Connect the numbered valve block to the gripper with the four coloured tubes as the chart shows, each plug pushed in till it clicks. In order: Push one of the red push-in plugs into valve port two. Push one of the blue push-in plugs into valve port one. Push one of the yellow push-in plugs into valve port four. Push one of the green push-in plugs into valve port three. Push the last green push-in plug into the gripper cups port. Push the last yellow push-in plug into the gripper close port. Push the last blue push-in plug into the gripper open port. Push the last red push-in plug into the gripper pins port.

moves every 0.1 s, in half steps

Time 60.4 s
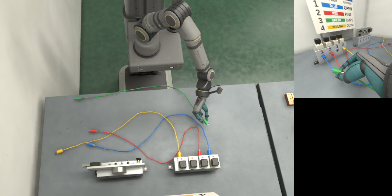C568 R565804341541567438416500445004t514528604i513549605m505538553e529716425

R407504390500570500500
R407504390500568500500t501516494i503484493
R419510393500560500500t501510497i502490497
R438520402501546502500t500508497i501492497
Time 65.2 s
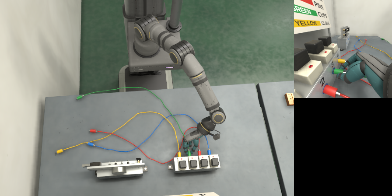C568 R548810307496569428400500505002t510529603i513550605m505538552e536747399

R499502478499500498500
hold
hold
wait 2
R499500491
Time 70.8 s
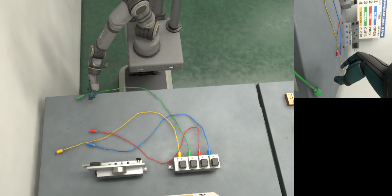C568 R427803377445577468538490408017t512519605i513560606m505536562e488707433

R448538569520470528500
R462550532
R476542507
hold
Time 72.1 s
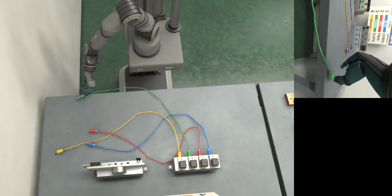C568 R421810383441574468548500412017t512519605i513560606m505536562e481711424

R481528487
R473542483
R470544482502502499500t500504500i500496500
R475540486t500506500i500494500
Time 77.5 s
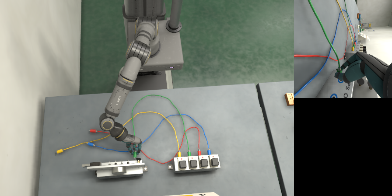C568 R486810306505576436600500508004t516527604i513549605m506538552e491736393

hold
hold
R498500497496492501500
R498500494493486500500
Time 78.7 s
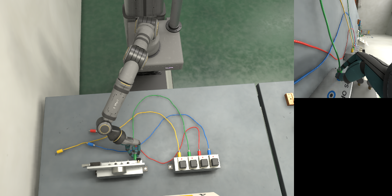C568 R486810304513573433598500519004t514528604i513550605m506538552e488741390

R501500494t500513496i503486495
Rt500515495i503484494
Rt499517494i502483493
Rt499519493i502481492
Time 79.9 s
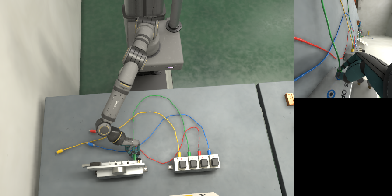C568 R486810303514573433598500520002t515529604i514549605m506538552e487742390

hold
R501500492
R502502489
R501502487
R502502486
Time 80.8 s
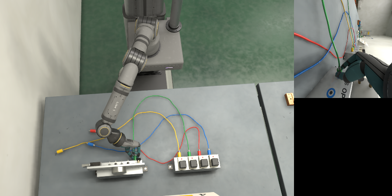C568 R486810301514573434598500521002t516529604i514549605m506538552e487744389

R500500483t499530485
R500500486
hold
Rt501530484i506469482
hold
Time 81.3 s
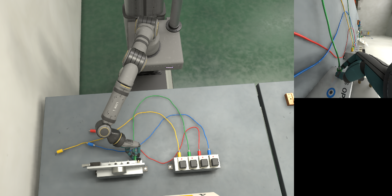C568 R486810301514574434598500521002t516529604i514550605m506538552e487745389

hold
R500500493
R500500497
R500500503
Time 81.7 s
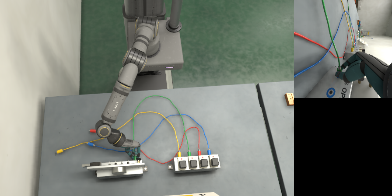C568 R486810301514574434598500521002t516530604i514550605m506538552e487745389

R499500506500500500500
R499498506
hold
Rt502527487i506471485
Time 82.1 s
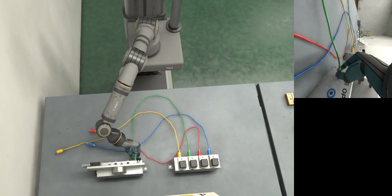C568 R486810302514573434598500521002t515529604i513550605m506538552e487743389

Rt502528486i506470483
R500498503t502530485i507469482
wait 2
R498498501
R500498500t501516494i503483493
Rt500500499i500499500
Rt500499500i500501500
Rt500499500i500501500
Rt500499500i500502500
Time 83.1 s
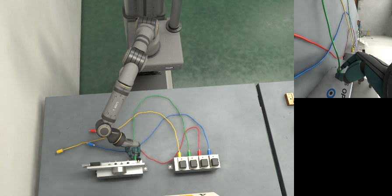C568 R486810302514573434598500521006t515527604i513552606m506538552e487743389

Rt500498500i500502500
Rt499492500i500508499m500499504
Ri500507499m500499503
Rt499495500i500505500m500499506
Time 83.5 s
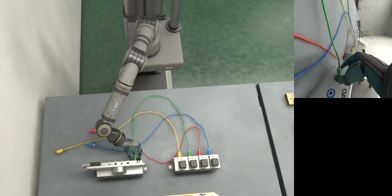C568 R486810302514573434598500521016t514520604i513559605m505537555e487743389

Rt499498500m500500505
R498492511m500500505
R498478531m500500504
R496462560
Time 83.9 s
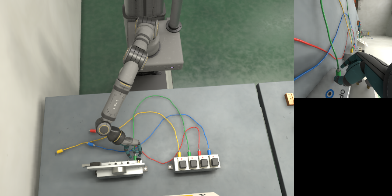C568 R486809303514573434598500521017t513519604i513560606m506536561e487741390

R494450588
R491446612
R490448630
R490456630
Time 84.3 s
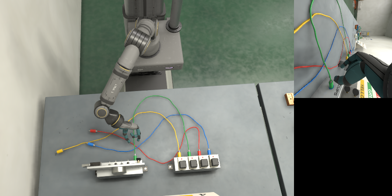C568 R484800322514573433598500520017t513519604i513560606m506536562e490726400

R493464618
R495474587
R497484551
hold
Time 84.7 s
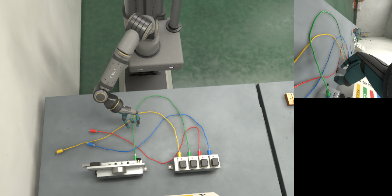C568 R483796335514573433598500520017t513519604i513560606m506536562e491717410

hold
hold
hold
B500499500
B501493500
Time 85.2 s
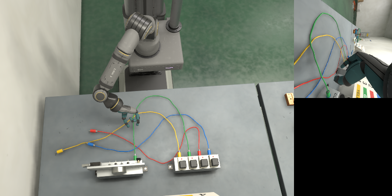C568 R483796336514573434598500521017t513519604i513560606m506536562e491716411

B503481500
B505468500
B507456500
B509447500
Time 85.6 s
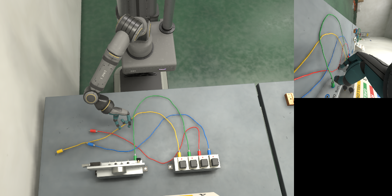C568 R471796333514573434598500521017t513519604i513560606m506536562e479716408

B510441500
B511438500
B511439500
B510442500
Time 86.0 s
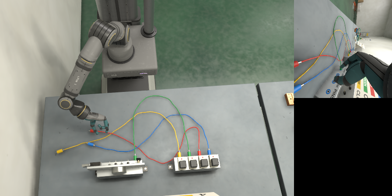C568 R445796326514573434598500521017t513519604i513560606m506536562e454716401

B508449500
B507458500
B505470500
B503484500
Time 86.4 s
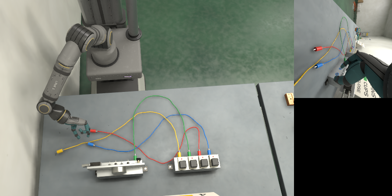C568 R427796322514573434598500521017t513519604i513560606m506536562e436716397

hold
hold
hold
hold
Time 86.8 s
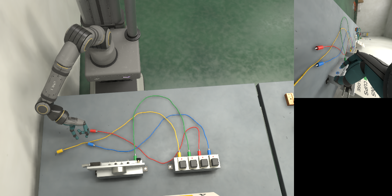C568 R426796322514573434598500521017t513519604i513560606m506536562e434716397

R496502498496514498500
R495504496491528494500
R490506497487544489500
R488506496484554487500
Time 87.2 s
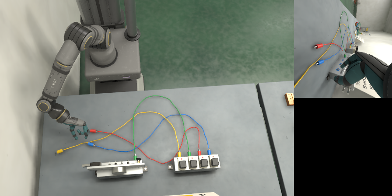C568 R426796321508571430600498509017t513519604i513560606m506536562e435715399

R485508496484562487500
R485510496484564487500
R484510494485566489500
R483510493487566489500
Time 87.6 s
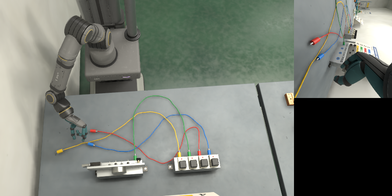C568 R423797320487564424596489475017t513519604i513560606m506536562e436712403

R479512491494568492500
R475514489501568494500
R470514485509568499500
R466514483516566498500
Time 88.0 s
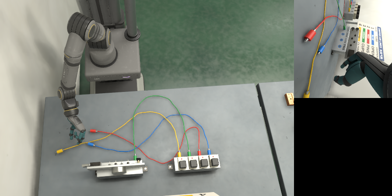C568 R418799318462563433580486442017t513519604i513560606m506536562e438710406

R464516481520566500500
R463516479522566499500
R462524478522564499500
R461532476522560499500
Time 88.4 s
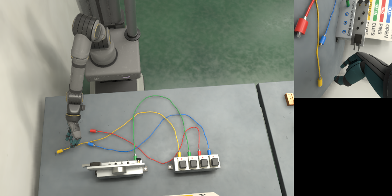C568 R411802316442570458553494416017t513519604i513560606m506536562e443711404

R465542478516544498500
R472548481509526499500
R479538488503512500500
hold
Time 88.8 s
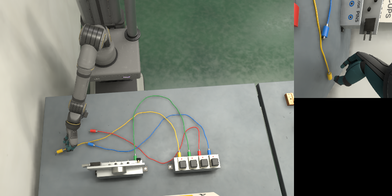C568 R406810314436573475536500407017t513519604i513560606m506536562e448716397

hold
hold
hold
R487512495
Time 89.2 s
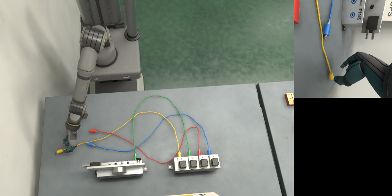C568 R405811313435572475535500406017t513519604i513560606m506536562e448717395

R475526489
R465538486
R464542484t500502500i500496500
R470538489t500504500i500494500
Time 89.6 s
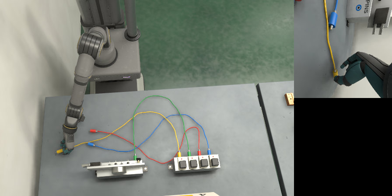C568 R400816311435572475535500406015t513520604i513558606m506536562e445720391

R479532491500500500500i500494500
R487520495t499504500i500494499
Rt499504500i500494500
Ri500495500
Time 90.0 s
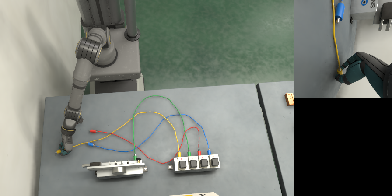C568 R398820310435572476535500406007t512524604i513551606m506536562e444723388

Rt500503500i500495500
Rt500504500
R500498500t501506498i502492497m500500499
R500486500t502513496i503485494m500500498
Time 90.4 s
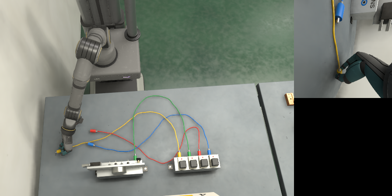C568 R398820310435572476535500406004t513526604i514549605m506536562e444723388

R500468500t502516494i503482492m500500497
R500446500t501510497i501490496m500500497
R500432500t501508498i501492498m500500497
R500432500m500500497
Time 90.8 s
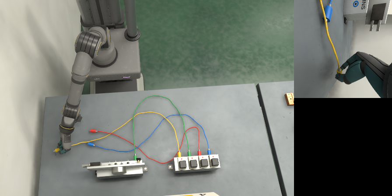C568 R398813310435572475535500406004t513526604i513548605m506536559e443719392

R499442498
R497462500i502491497m500500497
hold
hold
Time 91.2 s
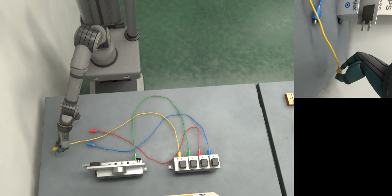C568 R398805310435572476535500406004t513525604i514548606m506536555e443716396

Ri501492497m500501498
hold
hold
hold
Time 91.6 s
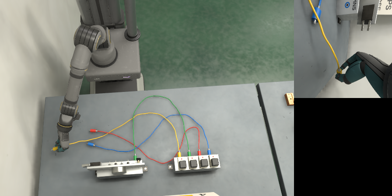C568 R398805310435572476535500406005t513525604i514548606m506537553e443716396

R527498503500488500500
R556496507500474500500
R591494511500456500500
R614494515500446500500
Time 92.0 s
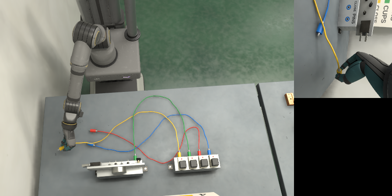C568 R407805311439572466549500413005t513525604i514548606m506537553e442714399

R625494517500440500500t501510497i501491496m500500499
R629494516500436500500t502512497i502489496
R625494514502434499500t502514496i502487495
R621496512502434499500t502516495i502486494
